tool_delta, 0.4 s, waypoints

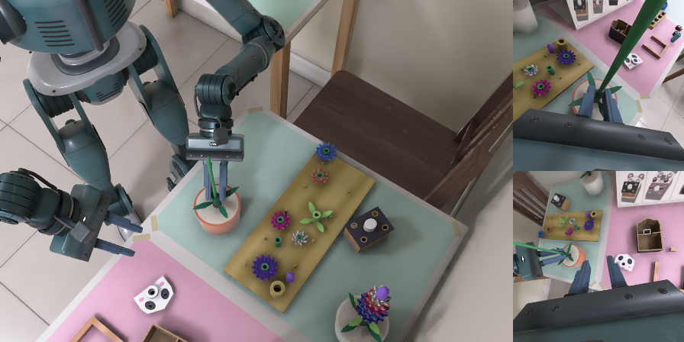R -229 816 319, 61 79 0, -27 21 -94, 30. L -99 933 463, -3 68 -73, -100 0 4, 16. Camera 1041, -2 88 48, 100 2 0

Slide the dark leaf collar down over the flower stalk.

R500500500 L499500501500500500511
